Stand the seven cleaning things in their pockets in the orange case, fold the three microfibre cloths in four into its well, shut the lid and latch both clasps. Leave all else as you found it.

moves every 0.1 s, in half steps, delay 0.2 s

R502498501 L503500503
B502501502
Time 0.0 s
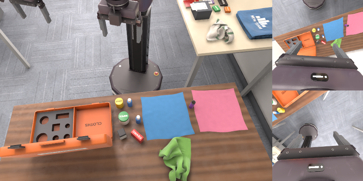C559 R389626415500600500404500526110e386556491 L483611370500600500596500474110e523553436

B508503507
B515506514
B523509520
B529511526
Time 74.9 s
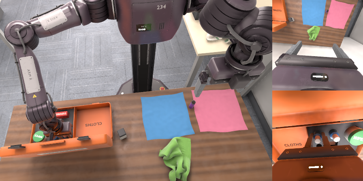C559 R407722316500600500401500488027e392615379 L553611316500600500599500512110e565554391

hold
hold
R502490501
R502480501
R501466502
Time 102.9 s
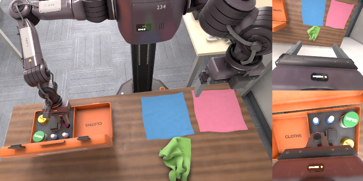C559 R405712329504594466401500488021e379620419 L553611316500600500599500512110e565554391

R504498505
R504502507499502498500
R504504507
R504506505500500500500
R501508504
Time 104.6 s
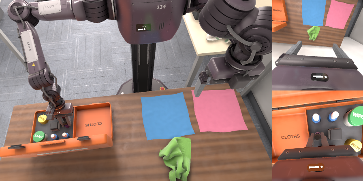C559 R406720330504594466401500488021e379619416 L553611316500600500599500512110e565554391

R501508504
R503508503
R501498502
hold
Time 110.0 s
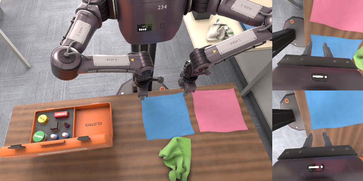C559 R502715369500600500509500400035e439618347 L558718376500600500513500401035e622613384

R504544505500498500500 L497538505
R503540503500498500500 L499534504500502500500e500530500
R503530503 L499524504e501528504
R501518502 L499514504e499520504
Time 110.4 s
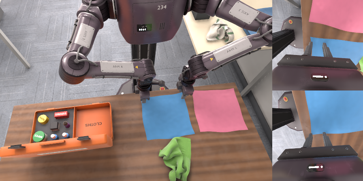C559 R504726370500600500511500401035e443624347 L558727377500600500512500401035e621619384

R501508502 Le504512505
L498500501
hold
hold
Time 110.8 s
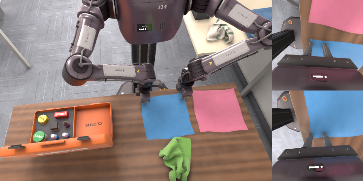C559 R504729370500600500511500401035e444625347 L558730377500600500512500401035e621622385

hold
L499498502
R496500501 L497498505
R494500502 L497496505
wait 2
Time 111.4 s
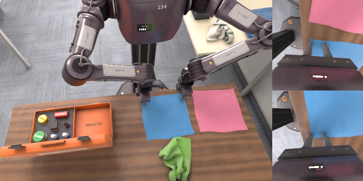C559 R504730370500600500511500401035e443625347 L558729377500600500512500401035e621622385

hold
L498500501
R499502502 L498504501
R499504502 L499506502
R499504502 L499504502
R498504501 L499504502
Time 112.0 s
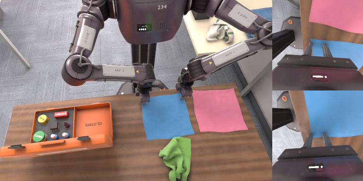C559 R504730370500600500511500401035e443626347 L558730377500600500512500401035e621623384

R498504501 L499504502
R499506502 L499506502
hold
hold
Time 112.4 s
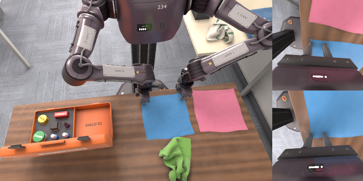C559 R504731370500600500511500401035e443626347 L558731377500600500512500401035e621623384

R498504501
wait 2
R498504501500498500495 L499504502500500500496
hold
R498504501500500500500
hold
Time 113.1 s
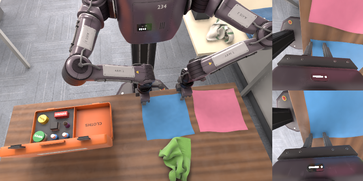C559 R504731370500600500512500401035e443626347 L558731377500600500512500401035e621623384

R499504502
hold
R499504502500500500495 L499506502500500500494
hold
L499504502
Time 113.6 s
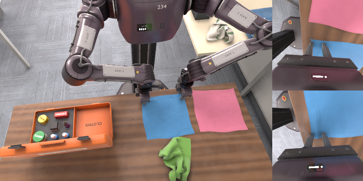C559 R504731370500600500512500401026e443626347 L558731377500600500512500401026e621623384

hold
R499504502500500500494 L499504502500500500495
hold
hold
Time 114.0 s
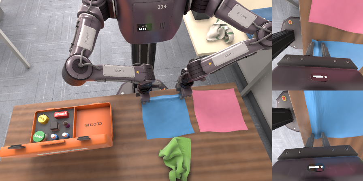C559 R504731370500600500512500401020e443626347 L558731377500600500512500401021e621623384

L501506502
R499504502500500500495 L501506502500500500495
hold
L499504502
hold
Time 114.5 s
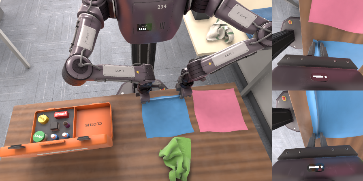C559 R504731370500600500512500401015e443626347 L558731377500600500511500401016e621623384

R498504501500500500495 L499504502500500500494
L499506502
hold
L501504502
R499506502500500500495 L501504502500500500495
R499504502500500500495 L499506502500500500495
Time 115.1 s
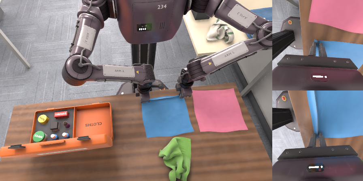C559 R504731370500600500512500401011e443626347 L558731377500600500511500401010e621623384

hold
L499504502
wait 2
L499506502
hold
R498506501
L499504502
R498504501
hold
L499506502
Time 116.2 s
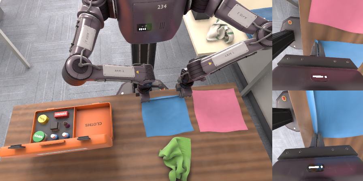C559 R504731370500600500512500401003e443626347 L558731377500600500511500401003e621623384

hold
hold
L499504502
hold
hold
L499506502
hold
R499506502
L499504502
R498504501
hold
L499506502
hold
hold
L499504502
hold
R498506501
L499506502
R498504501
hold
L499504502
hold
hold
L499506502
hold
hold
R498506501 L499504502
hold
R498504501
L499506502
hold
hold
L499504502
hold
hold
L499506502
hold
R499506502
L499504502
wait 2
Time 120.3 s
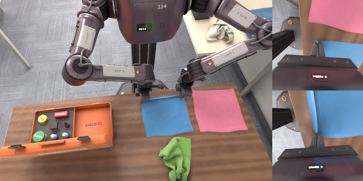C559 R504731370500600500512500401003e443626347 L558731377500600500511500401003e621623384

R498500499 L500498500
R499492496 L499492498500498500500
R500480492 L500480494
R499470490 L501470489
R500468485502500499500 L500468484502500499500
R501470481504500501500 L501470481504500499500
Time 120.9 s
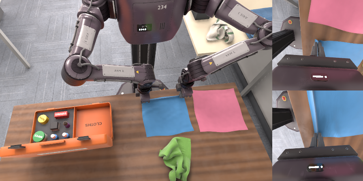C559 R504728368500600500512500401003e442624347 L558728376500600500512500401003e622621385

R502472477504500501500 L502472477504500501500
R501474475504500501500 L504474476506500500500
R501474475504500501500 L503474474506500500500
R502476477506500500500 L501476475504500501500
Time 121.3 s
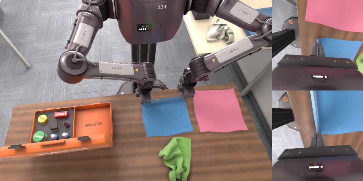C559 R504721363500600503512503401003e440619347 L559721371499600503512503401003e622617385

R501480475506500500500 L501478475506500500500
R503482472506500500500 L503482474508500500500
R502486470511500501500 L502486470510500499500
R502488468513500501500 L504488468511500501500e485488483
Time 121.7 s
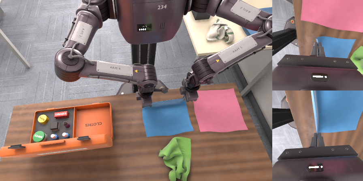C559 R505716357499600508512508401003e439617347 L559716365499600508512508401003e621615384

R502490468511500501500e514490498 L504490468511500501500e485490483
R502494470511500501500e520492497 L502494470513500501500e478494479
R503502472511500503500 L503502472513500501500
R501508473511500503500 L505508472511500501500
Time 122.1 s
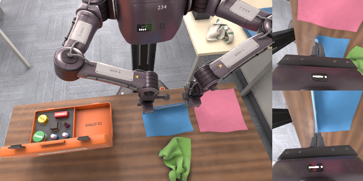C559 R506714350498599517512517402003e441615347 L560714357498599517512517402003e617613380

R501514473511500501500 L503514474511500501500
R501518473511500501500 L503518474511500501500
R501518475511500501500 L503518474511500501500
R501518475511500501500 L503518474511500501500
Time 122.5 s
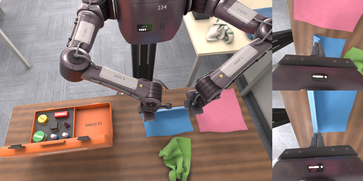C559 R507716343497597526511526404003e447617346 L561716351497597526512526404003e612615375

R501520475511500501500 L502520477513500501500
R501520475511500501500 L504520476510500499500
R502522477509500502500 L504522476508500500500
R500524479509500502500 L502524479508500500500
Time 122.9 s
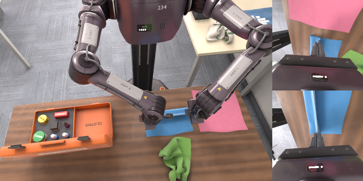C559 R508721337496594534511535407003e455620346 L562721344496594535511535407003e604618370

R500524479506500500500 L503524481506500500500
R499524482504500501500 L502522483506500500500
R499518488504500501500 L501516487
R500510494 L500510494502500499500
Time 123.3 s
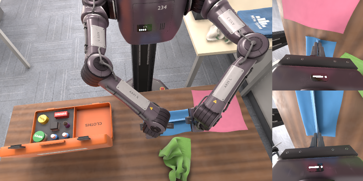C559 R508726331495591540511540409003e464625347 L563726339495591540511541409003e595622366

R499504498 L501504498
hold
hold
L499498502
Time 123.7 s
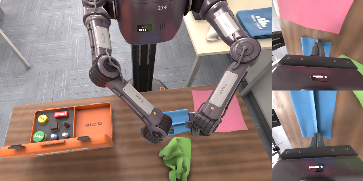C559 R509729330495591542511542410003e467627348 L563729337495591542511542410003e593624365

R497498503
hold
hold
R495498505
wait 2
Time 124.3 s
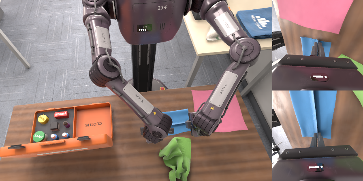C559 R509729330495591542511542410003e467627348 L563729337495591542511542410003e593624365

hold
R498498501500500500523 L501498502500502500523
R498496499 L500496500
R498496499 L501496498
R498496499 L501496498
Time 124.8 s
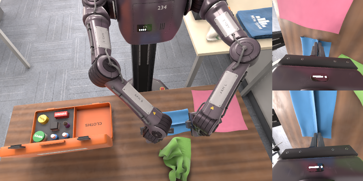C559 R509729329495591542511542410003e467627348 L563729337495591542511542410003e592624365

R498494499 L500496500
L498494499
R498496501 L499496498
R498496499 L499496498
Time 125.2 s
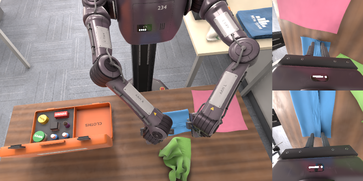C559 R509728328495591542511542410026e468626348 L563728336495591542511542410026e591624364

R499496498 L499496498
R500496500 L500494500
R499496502 L499496502
L499498502
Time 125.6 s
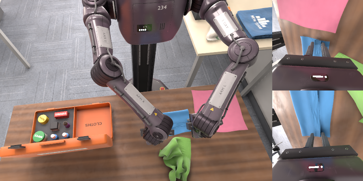C559 R509727327495591542511542410026e469626348 L563727335495591542511542410026e591623364

hold
hold
R496498507496500499500 L498498507496500499500
R497498511489500499500 L496496509487500497500
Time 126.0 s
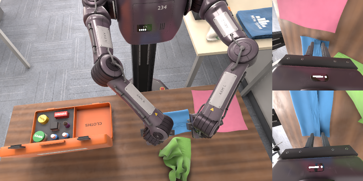C559 R509727327495591542511542410026e469626348 L563727335495591542511542410026e591623364

R498496515481500499500 L495494512479500498500
R501494518477500498500 L494494514474500497500
R501494518474500497500 L492494517472500497500
R500494516474500497500 L494496514472500497500
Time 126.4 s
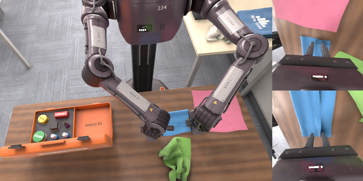C559 R509727330496595530511530405026e458623346 L562727337497596528511529405026e601621369

R500498515476500496500 L495500514477500498500
R500504515479500498500 L496504516479500498500e523494514
R498506517481500497500 L495506514481498497500
R498508515481500497500 L497506511483498498500
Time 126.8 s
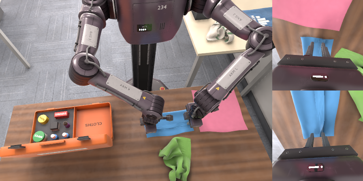C559 R509727333498599511512512401026e449621346 L561727340499600510512510401026e610619374

R496508509485500498500 L498508509489500499500
R497508505 L501510502494502500500
R499508496498500501500 L500508494
R499508490 L501504489500500500500
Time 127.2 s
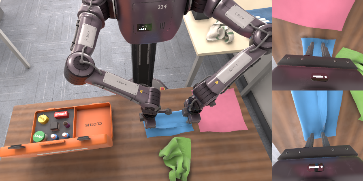C559 R509728335500600501512501401026e446622347 L561729341500600500512500401026e613619376

R501504487 L500500485
R500498485 L500498485
R502496485 L500498485
R502498483e512494499 L501498487
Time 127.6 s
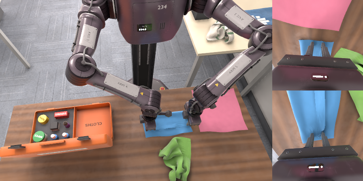C559 R509730332499600501512501401026e447622346 L562730337500600500512500401026e611620375

R500500484 L502498485
R500498485 L502498483
R500498485 L500498485
R502498485 L500498485
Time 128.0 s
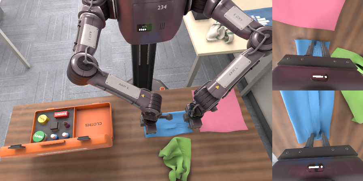C559 R510729328499600501512501401026e449622346 L562730334500600500512500401026e610620374

R500500485 L500498485
R500500485 L500498485
R501498487 L501498489
R500498494 L500498492
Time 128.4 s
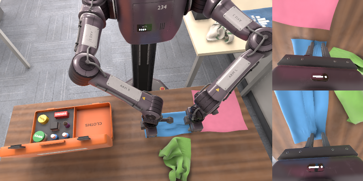C559 R510730324499600501512501401026e451622346 L562730330500600500512500401026e608620373

R499498498
hold
hold
R499494502499500498514 L501498502
R499488504498500499500
